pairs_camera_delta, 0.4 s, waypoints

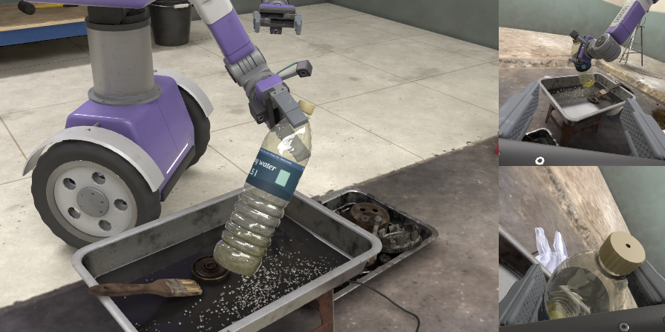R 89 -51 981, 44 69 -58, -14 -58 -80, 87. L 73 -355 1407, -1 53 -85, -100 -5 -2, 94. Camera 907, 1 -88 -47

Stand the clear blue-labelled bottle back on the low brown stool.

R: position x=+5 y=-1 z=+1 rotation rx=+10.5 ry=+5.0 rz=-9.2 grip=-5 | L: position x=+0 y=+0 z=+0
